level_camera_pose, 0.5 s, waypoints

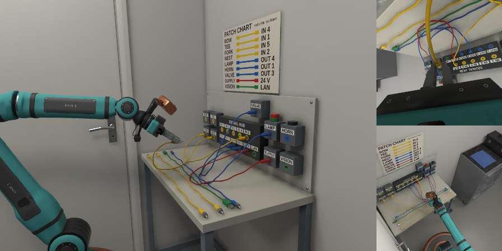R -55 236 1002, 81 58 5, -7 1 100, 13. Camera 406, -1 18 98, 100 3 0
R486559501581558505493501600013

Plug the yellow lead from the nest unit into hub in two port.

R514552547577558525469500595000
